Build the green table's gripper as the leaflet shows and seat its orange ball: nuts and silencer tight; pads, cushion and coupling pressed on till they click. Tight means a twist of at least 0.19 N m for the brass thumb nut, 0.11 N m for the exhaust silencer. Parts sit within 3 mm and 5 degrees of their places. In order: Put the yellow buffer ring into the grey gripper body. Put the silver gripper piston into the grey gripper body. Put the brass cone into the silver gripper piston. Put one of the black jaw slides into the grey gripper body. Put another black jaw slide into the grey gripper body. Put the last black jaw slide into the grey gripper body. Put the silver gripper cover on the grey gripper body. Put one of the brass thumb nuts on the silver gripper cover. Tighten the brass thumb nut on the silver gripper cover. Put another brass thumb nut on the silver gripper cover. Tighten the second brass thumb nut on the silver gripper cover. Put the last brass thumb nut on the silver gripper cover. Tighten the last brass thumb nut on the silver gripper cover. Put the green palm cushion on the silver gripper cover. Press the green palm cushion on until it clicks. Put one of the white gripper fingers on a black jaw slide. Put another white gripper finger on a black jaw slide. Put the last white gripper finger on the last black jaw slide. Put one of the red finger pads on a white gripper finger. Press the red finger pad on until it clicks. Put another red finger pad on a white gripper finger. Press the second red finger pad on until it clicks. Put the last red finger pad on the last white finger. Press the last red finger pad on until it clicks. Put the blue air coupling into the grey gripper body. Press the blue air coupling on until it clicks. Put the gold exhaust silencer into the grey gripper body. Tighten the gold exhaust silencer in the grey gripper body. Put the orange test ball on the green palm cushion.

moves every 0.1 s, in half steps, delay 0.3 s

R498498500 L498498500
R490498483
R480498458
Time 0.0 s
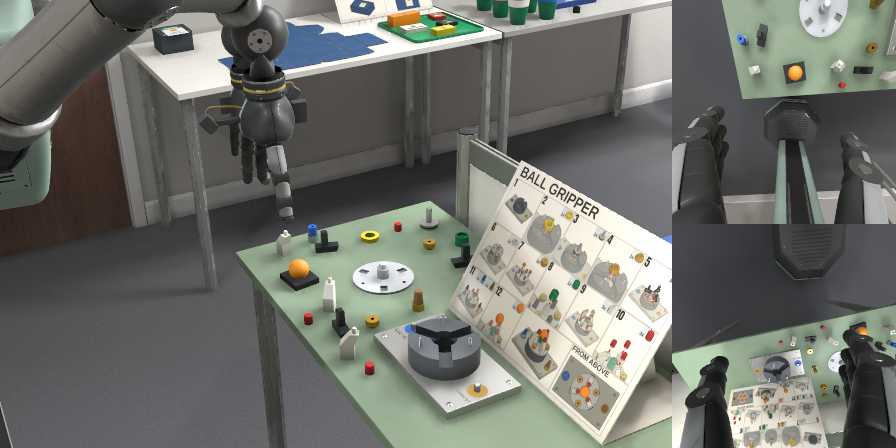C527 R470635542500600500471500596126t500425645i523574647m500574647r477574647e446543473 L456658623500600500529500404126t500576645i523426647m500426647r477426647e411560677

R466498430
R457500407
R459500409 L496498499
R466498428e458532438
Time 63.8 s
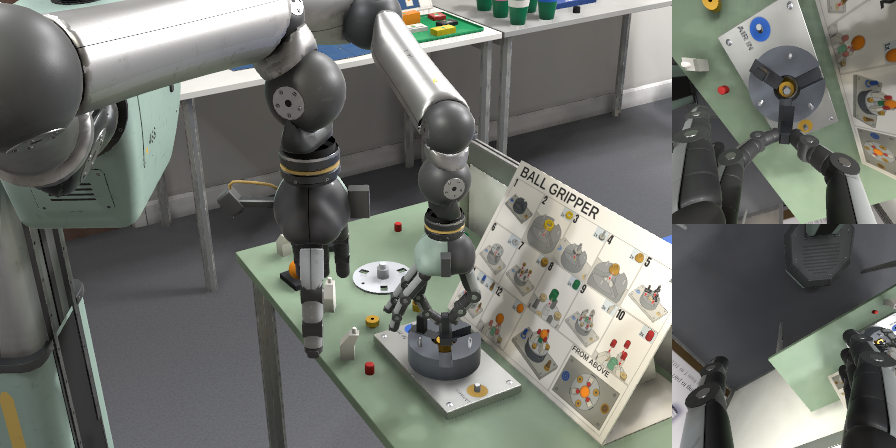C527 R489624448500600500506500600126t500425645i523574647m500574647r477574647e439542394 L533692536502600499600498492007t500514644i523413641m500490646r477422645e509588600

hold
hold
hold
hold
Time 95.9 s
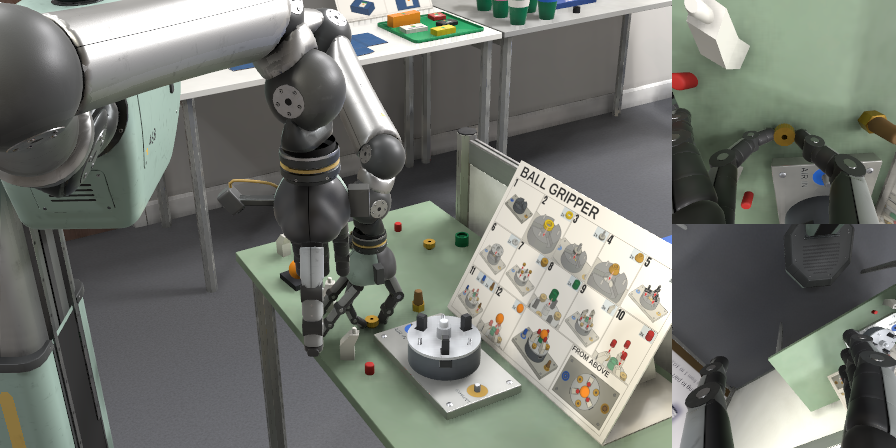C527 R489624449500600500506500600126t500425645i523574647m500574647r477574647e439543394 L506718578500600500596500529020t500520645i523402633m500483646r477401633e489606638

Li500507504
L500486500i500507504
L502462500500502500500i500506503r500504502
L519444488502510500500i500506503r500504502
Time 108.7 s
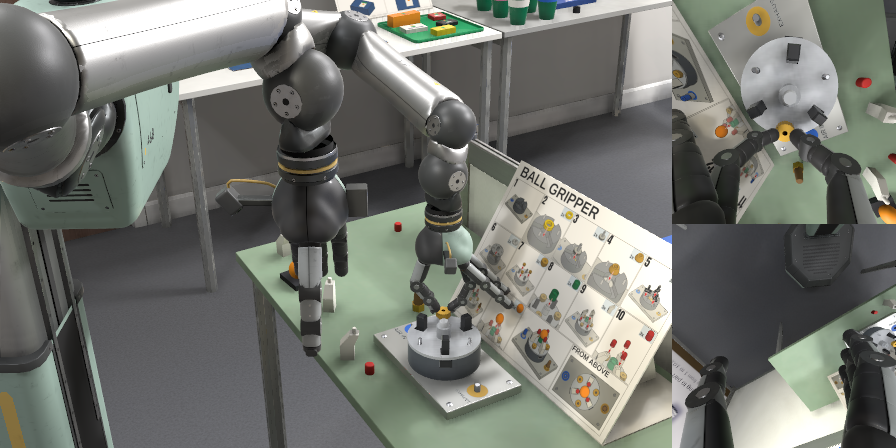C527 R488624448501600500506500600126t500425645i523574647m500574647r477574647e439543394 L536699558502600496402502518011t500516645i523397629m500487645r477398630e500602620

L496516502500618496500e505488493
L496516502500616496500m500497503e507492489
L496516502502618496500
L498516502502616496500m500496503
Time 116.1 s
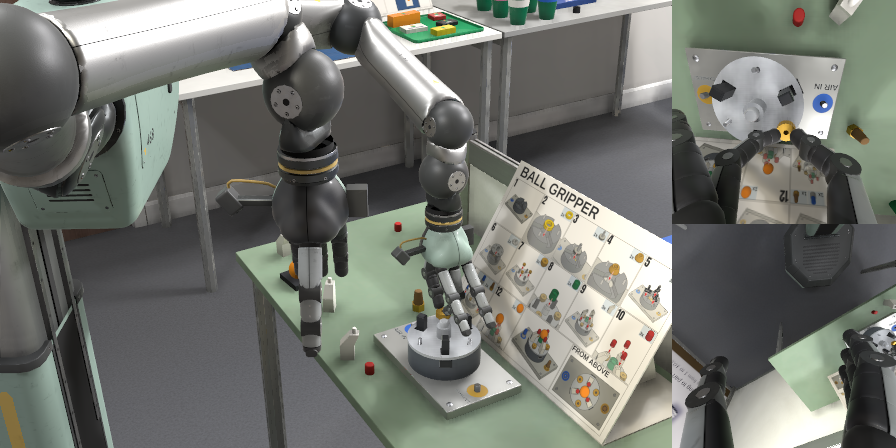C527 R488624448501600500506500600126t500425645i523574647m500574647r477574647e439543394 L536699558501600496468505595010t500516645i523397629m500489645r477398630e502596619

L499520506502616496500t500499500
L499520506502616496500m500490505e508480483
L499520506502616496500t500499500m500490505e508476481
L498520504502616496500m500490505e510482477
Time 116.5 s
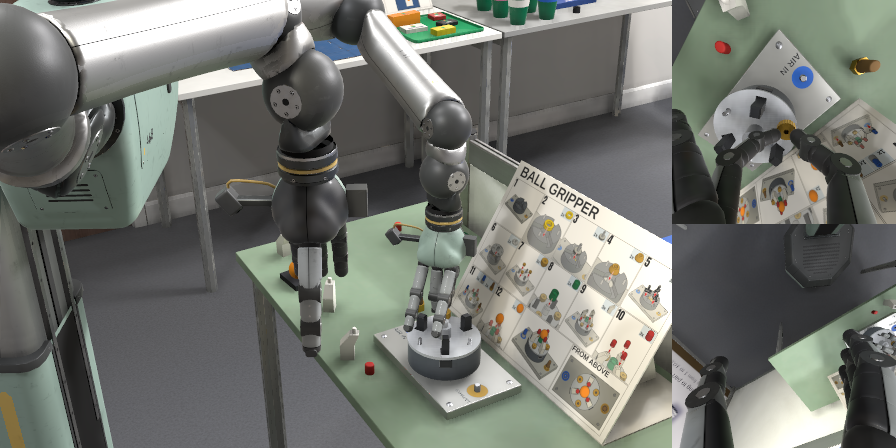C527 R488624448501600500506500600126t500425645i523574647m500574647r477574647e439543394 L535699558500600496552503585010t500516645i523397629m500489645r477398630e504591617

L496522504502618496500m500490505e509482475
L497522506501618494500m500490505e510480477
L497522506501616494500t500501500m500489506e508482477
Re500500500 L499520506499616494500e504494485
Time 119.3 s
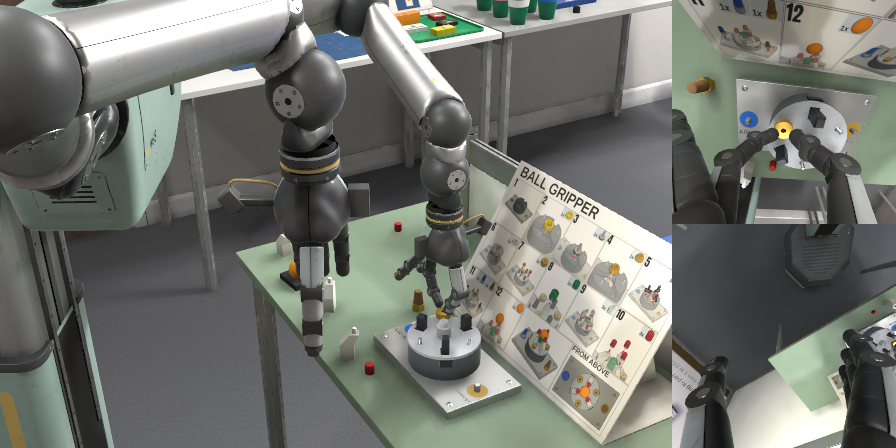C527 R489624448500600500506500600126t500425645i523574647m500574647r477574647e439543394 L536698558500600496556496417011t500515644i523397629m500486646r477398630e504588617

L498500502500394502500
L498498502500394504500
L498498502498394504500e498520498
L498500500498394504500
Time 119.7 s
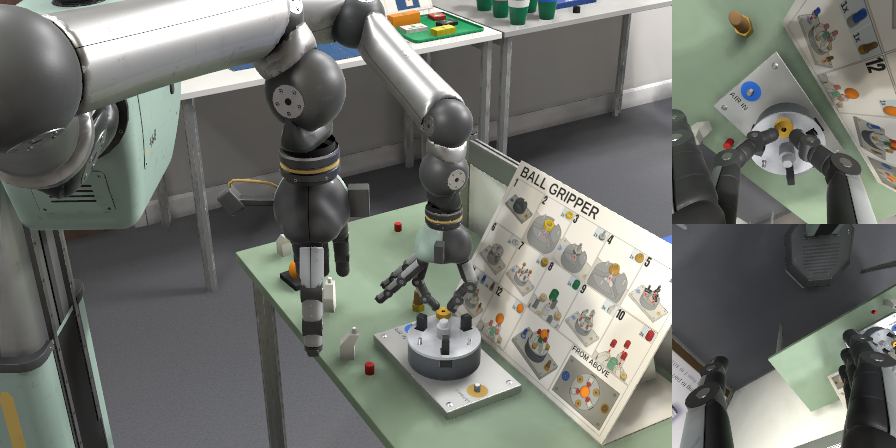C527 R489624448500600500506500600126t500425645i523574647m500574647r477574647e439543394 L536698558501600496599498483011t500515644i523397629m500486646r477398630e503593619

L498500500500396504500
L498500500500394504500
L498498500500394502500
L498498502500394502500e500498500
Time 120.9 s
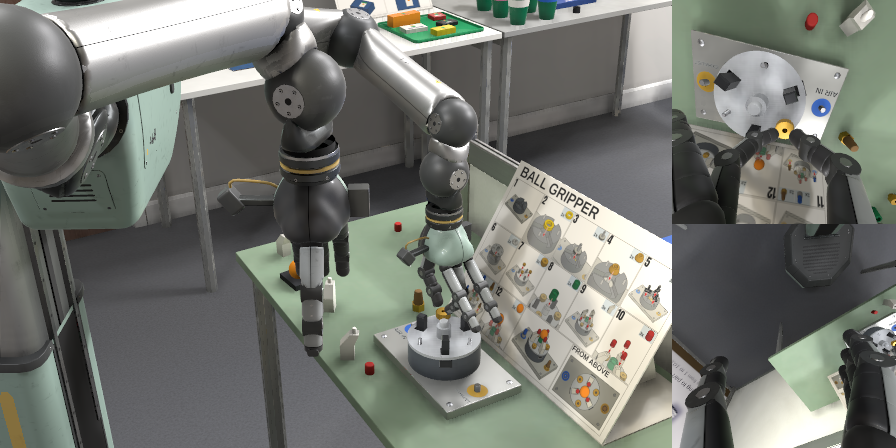C527 R489624448501600500506500600126t500425645i523574647m500574647r477574647e439543394 L536698558501600496436503577011t500515644i523397629m500486646r477398630e500602620

L500500500498394502500e498512498
L498504500498402502500
L498512500500438502500
L496520502500488502500
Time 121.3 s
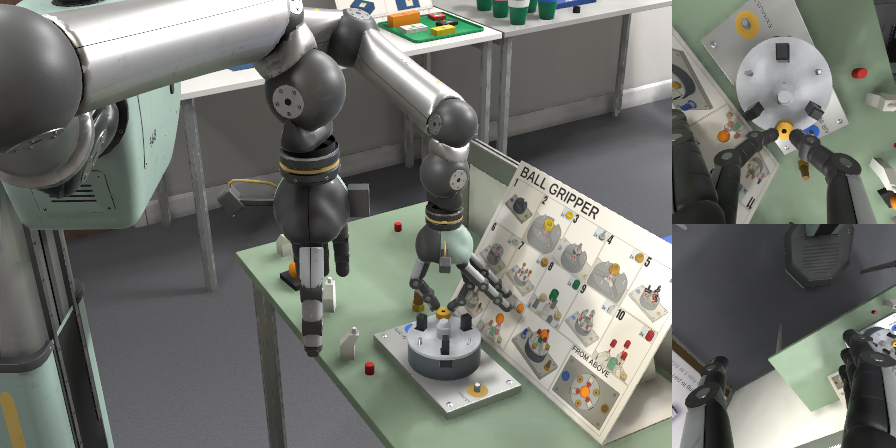C527 R489624448500600500506500600126t500425645i523574647m500574647r477574647e439543394 L536698558501600496400501507011t500515644i523397629m500486646r477398630e501602620

L494520503500546500500
L494518503502592498500e507488491
L494518503502612498500m500498502e511480489
L496518502502618498500t500501501m500498503e509484489
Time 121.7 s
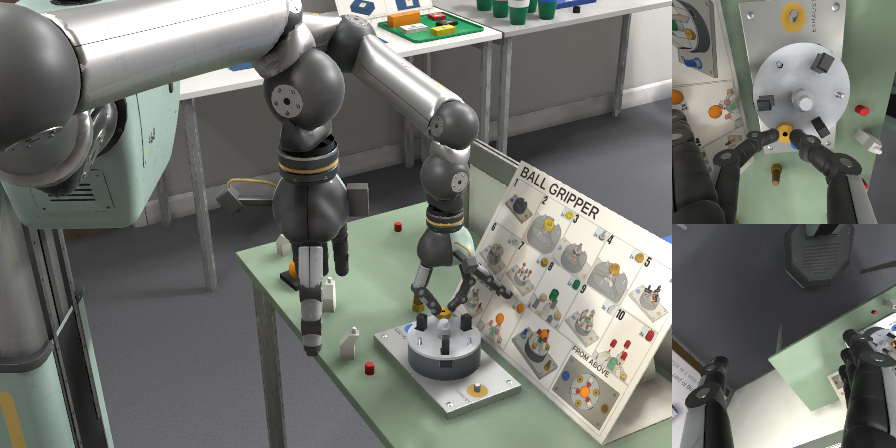C527 R488624448501600500506500600126t500425645i523574647m500574647r477574647e439543394 L536699558501600496403500477011t500515644i523397629m500487645r477398630e500605620

L496518504500618496500e507484493
L496518504500616496500e505490493
L496518504502618496500t500500502
L498520504502616496500m500496503
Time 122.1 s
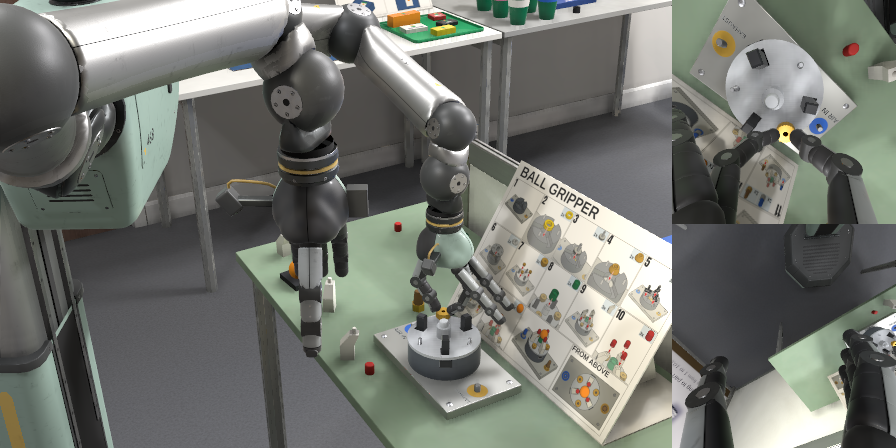C527 R488624448501600500506500600126t500425645i523574647m500574647r477574647e439543394 L536699558501600497417503556010t500516644i523397629m500488645r477398630e502600619

L498520504500618496500m500495504
L500520504500618496500e507482489
L502520504500618496500m500495503e510478483
L502520502500616496500m500494503
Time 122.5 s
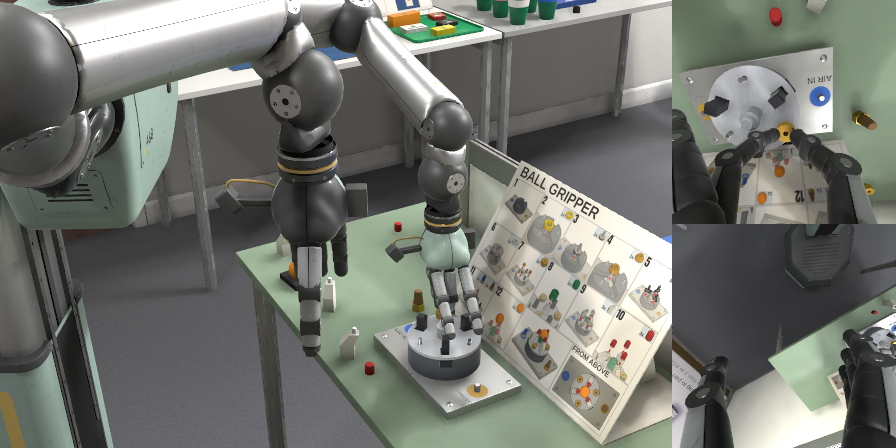C527 R488624448501600500506500600126t500425645i523574647m500574647r477574647e439543394 L535699558501600497489504599010t500516645i523397629m500488646r477398630e503595618

L502522502500616496500
L502522500500616496500
L500522500500616496500m500495503e511480475
Re500502500 L500520498502618496500e511476473
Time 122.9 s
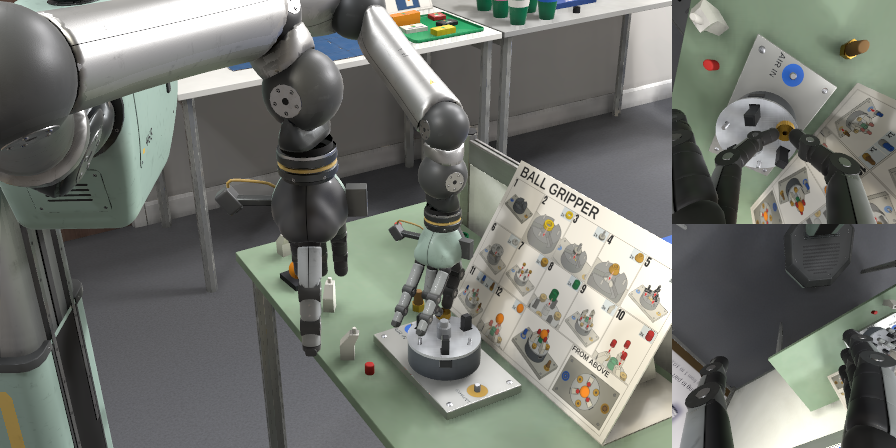C527 R488624448501600500506500600126t500425645i523574647m500574647r477574647e439543394 L535699558501600496569502572010t500515645i523397629m500487646r477398630e504589617

L500520498501618494500t500503502e511478473
L498522498499616494500e508484477
L498522500500616496500t500503501m500496504e507500487
L498520502500618496500e503508494
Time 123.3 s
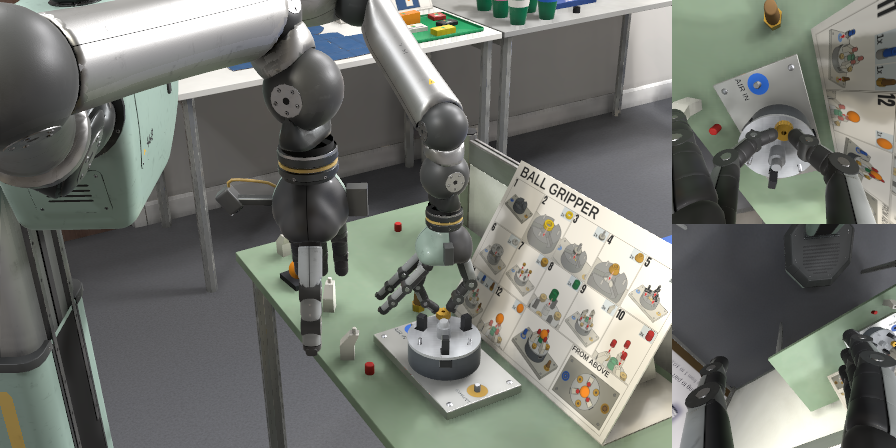C527 R488624449501600500506500600126t500425645i523574647m500574647r477574647e439543394 L536699558501600496600499493011t500514645i523397629m500485646r477398630e506582613

L498520502499618494500m500497504e501512494
L500520502499618494500e502514498
L500522502499618494500t500500499e502514500
L500520500498616496500m500497505e502516502
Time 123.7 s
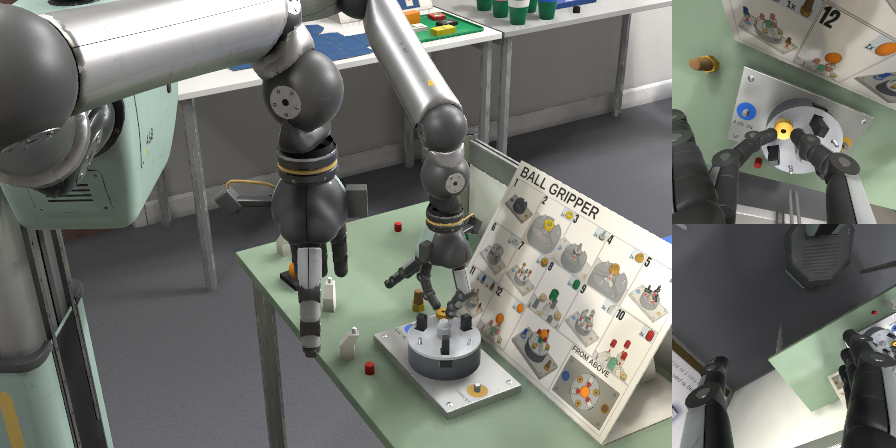C527 R488624448501600500506500600126t500425645i523574647m500574647r477574647e439543394 L535699558500600496559497419014t500517646i523397629m500485646r477398630e507579610

L498520498498616496500e500518500
L498518498498610496500t500499499e502508500
L496508498498570498500t500498499m500495505
L494496499
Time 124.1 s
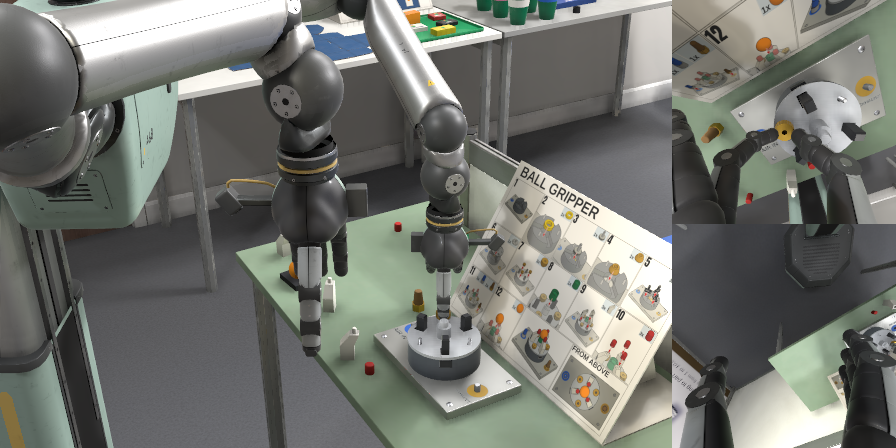C527 R488624448501600500506500600126t500425645i523574647m500574647r477574647e439543394 L536699558500600497476498403014t500518646i523397629m500486646r477398630e507579610

L494496501m500494503
L496500502498502500500
hold
Lm500499499
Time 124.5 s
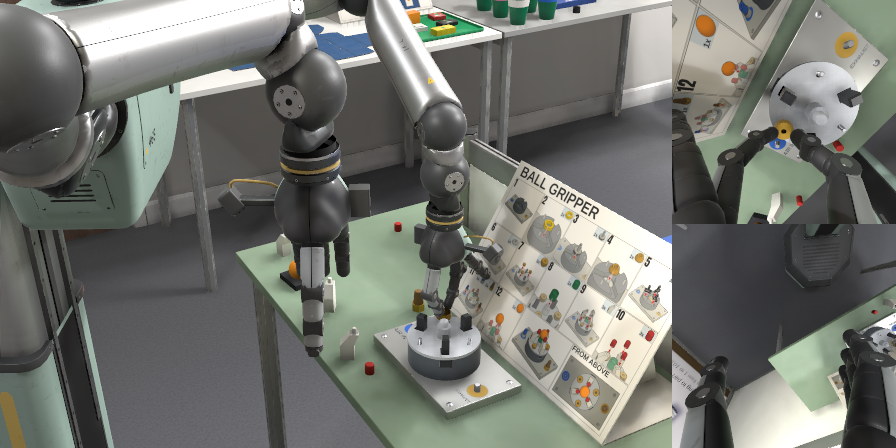C527 R489624448500600500506500600126t500425645i523574647m500574647r477574647e439543394 L536698558501600497439498421014t500516645i523397629m500485649r477398630e507577610

L498498502m500501498
Lm500503497
L498498500500476500500m500503497
L498496502500432502500m500503498
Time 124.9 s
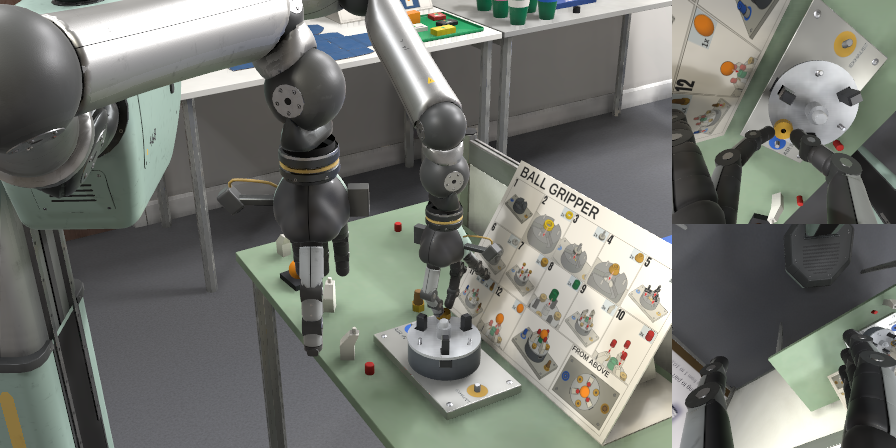C527 R488624448501600500506500600126t500425645i523574647m500574647r477574647e439543394 L535699558501600496439497421016t500516645i523397629m500482650r477398630e507577610

L496494502498404502500
L496496502498396502500
L498500502498394504500
L498500502500394504500
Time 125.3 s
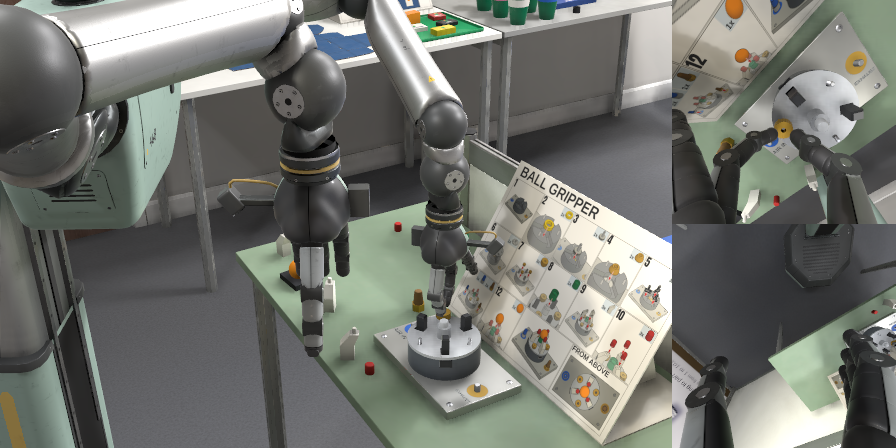C527 R489624448500600500506500600126t500425645i523574647m500574647r477574647e439543394 L536698558501600496468497405013t500516645i523397629m500486646r477398630e506579612

L498500500500394504500
L498500500500394504500
L498500502500394504500e496522504
L498498500500394502500
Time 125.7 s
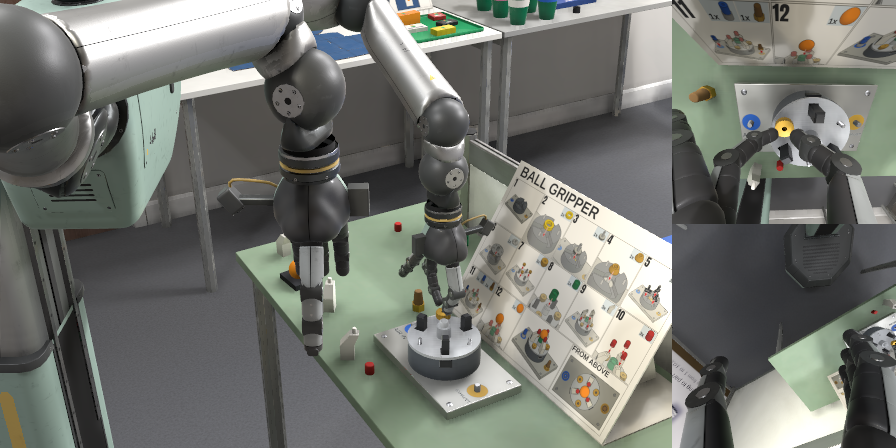C527 R489624449501600500506500600126t500425645i523574647m500574647r477574647e439543394 L535698558501600496547496412012t500516645i523397629m500486646r477398630e505585616

L498498500500396502500
L498500502498396504500
L498500502498394504500
L498500500500394504500
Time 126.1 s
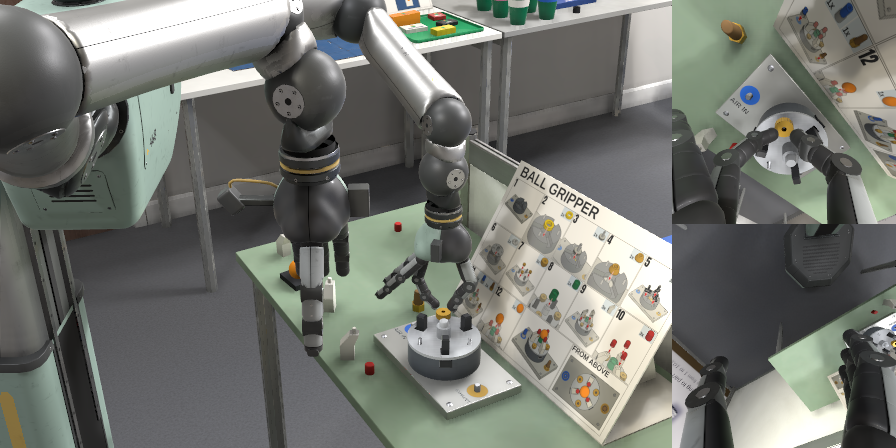C527 R489624448500600500506500600126t500425645i523574647m500574647r477574647e439543394 L535698558501600496596498473012t500516645i523397629m500486646r477398630e503591618

L498498500500394504500e496518500
L498498500500396504500
L498500500500394504500
L498500500500394504500
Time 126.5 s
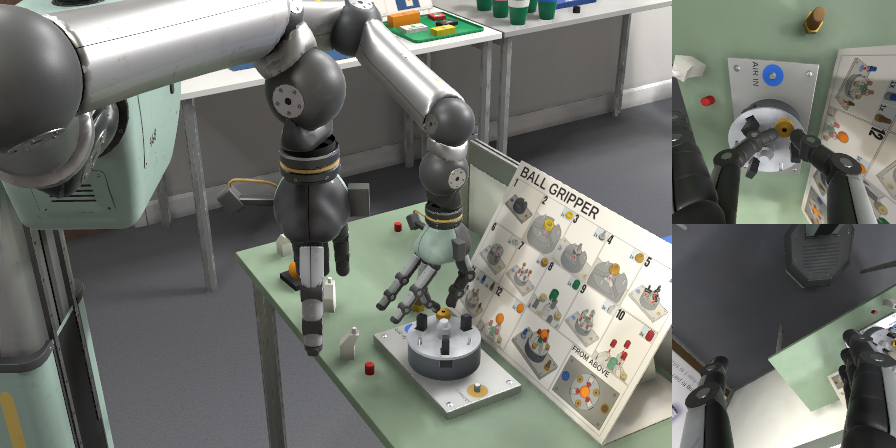C527 R489624449501600500506500600126t500425645i523574647m500574647r477574647e439543394 L535698558501600496586501551012t500516645i523397629m500486646r477398630e502597620

L498498502500396502500e500504498
L498498502498396502500e500496502
L498498502498394504500e500498500
L498500502498394504500e502498498
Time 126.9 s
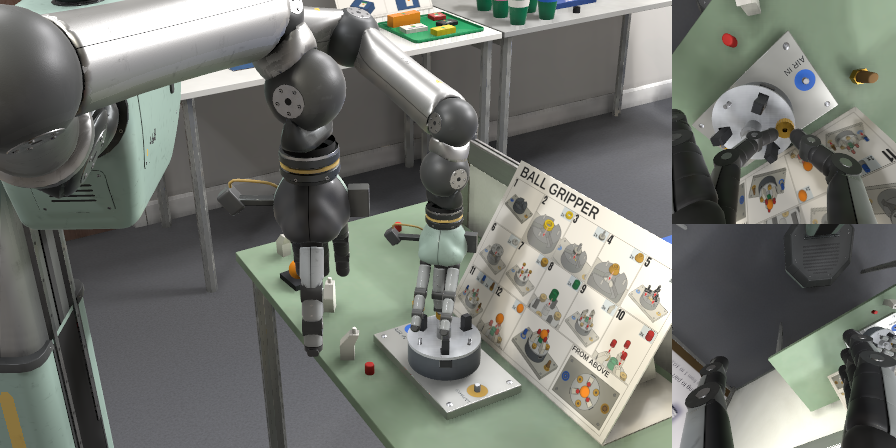C527 R489624448500600500506500600126t500425645i523574647m500574647r477574647e439543394 L536698558500600497522503598012t500516645i523397629m500486646r477398630e501601620

L498500500500394504500
L498498500500394504500e502500496
L498498500500394504500
L498500502500396502500e498512498
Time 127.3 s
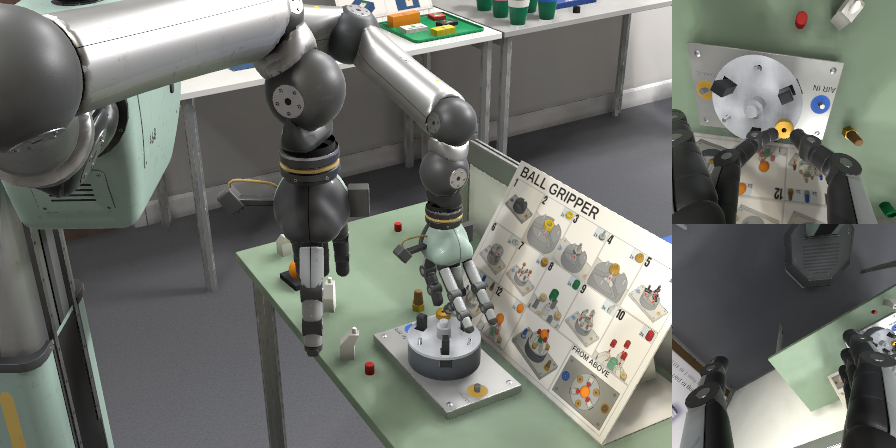C527 R488624448500600500506500600126t500425645i523574647m500574647r477574647e439543394 L535698558500600496445504583012t500516645i523397629m500486646r477398630e501600621

L496502502498394502500
L498500502498394502500
L498508502500418504500
L498520500500462502500
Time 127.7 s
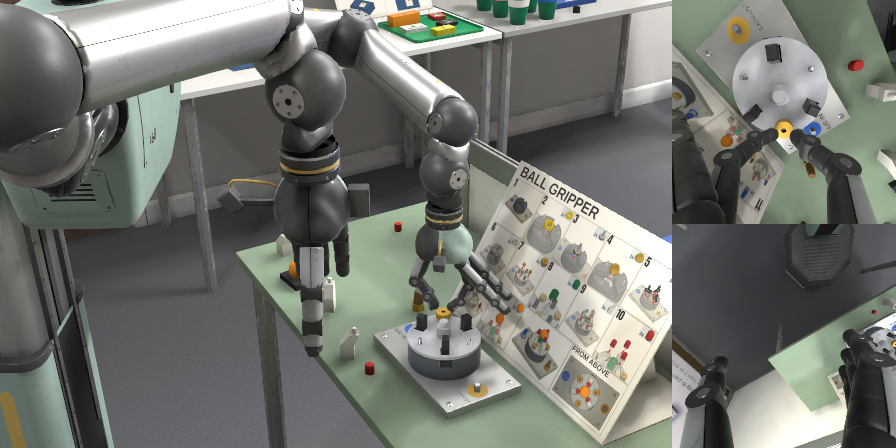C527 R489624448500600500506500600126t500425645i523574647m500574647r477574647e439543394 L535698558501600496401501517012t500516645i523397629m500486646r477398630e500602621

L498522498500518498500
L494516499500572498500m500499502e507488493
L494516501500606498500e511480491
L496516500502616498500m500499503e509482491
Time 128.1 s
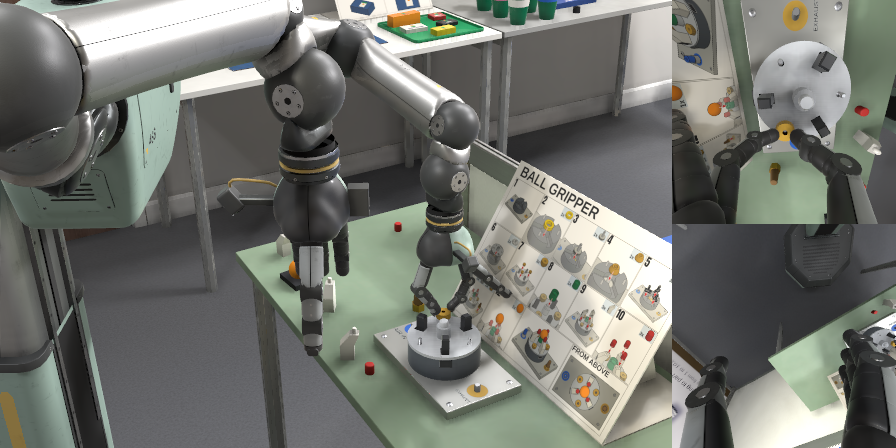C527 R488624449501600500506500600126t500425645i523574647m500574647r477574647e439543394 L536700558501600496404500472011t500516645i523397629m500487645r477398630e499607621

L494516501502616498500t500499501m500498503e509484489
L494516501500616498500e507486491
L494516503500618498500e507484491
L494516503502618496500m500496503e507490489
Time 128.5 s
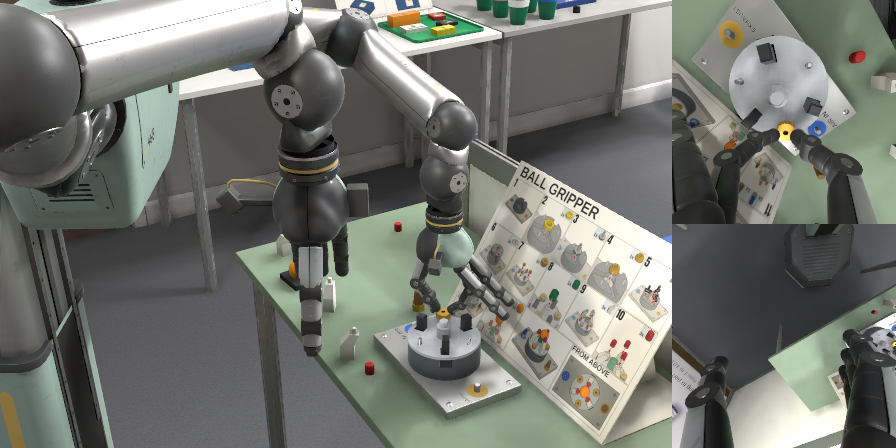C527 R488624448501600500506500600126t500425645i523574647m500574647r477574647e439543394 L536700558501600496411503546011t500516645i523397629m500488645r477398630e501602620

L494518503502618496500m500496503
L496518502502616498500
L496518504502618498500m500495503
L496518504500618496500m500495504
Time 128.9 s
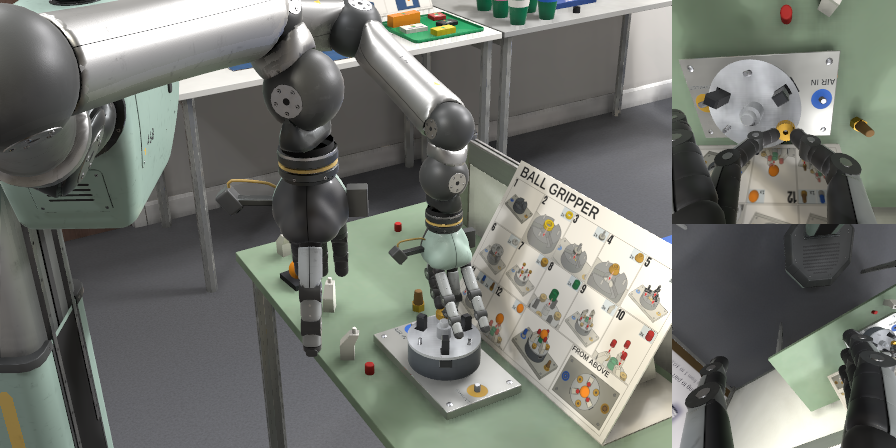C527 R488624448501600500506500600126t500425645i523574647m500574647r477574647e439543394 L536700558501600496479504598011t500516645i523397629m500488646r477398630e502597619

L496518504500616496500m500495504e509476487
L498518502502616496500t500499500m500494504
L498518502502616496500
L498518504502616496500
